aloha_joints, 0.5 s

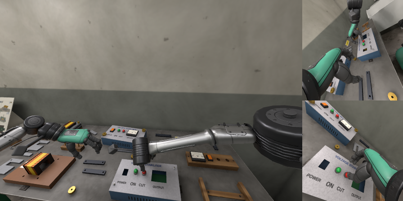R joints 102 9 -110 103 -124 75 -77, 441 85 96, -1 1 -100, 100 0 -1, 34, tips 13 21 123, 24 70 125, 6 71 126, -10 40 66, -21 39 58. L joints 0 72 9 103 118 -73 -64, 414 327 161, 10 -22 -97, -32 92 -24, 66, tips 15 -6 125, 24 -87 125, 6 -87 125, -10 -40 66, -21 -39 59. Torso joints 299. Base. Camera 121 10 543, 92 11 -37, 12 -99 -1
[0.007, 1.261, 0.151, 1.802, 2.065, -1.272, -1.122, 0.69, 0.015, -0.006, 0.125, 0.024, -0.087, 0.125, 0.006, -0.087, 0.125, -0.010, -0.040, 0.066, -0.021, -0.039, 0.059, 1.772, 0.164, -1.913, 1.798, -2.169, 1.309, -1.338, 0.36, 0.013, 0.021, 0.123, 0.024, 0.070, 0.125, 0.006, 0.071, 0.126, -0.010, 0.040, 0.066, -0.021, 0.039, 0.058, 0.299, 0.000, 0.000, 0.000]

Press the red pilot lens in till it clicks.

[0.028, 1.265, 0.131, 1.795, 2.069, -1.273, -1.122, 0.69, 0.015, -0.006, 0.125, 0.024, -0.087, 0.125, 0.006, -0.088, 0.125, -0.010, -0.040, 0.066, -0.021, -0.039, 0.059, 1.771, 0.162, -1.929, 1.805, -2.188, 1.313, -1.322, 0.47, 0.018, 0.016, 0.126, 0.024, 0.077, 0.125, 0.006, 0.078, 0.125, -0.010, 0.040, 0.066, -0.021, 0.039, 0.059, 0.298, 0.000, 0.000, 0.000]
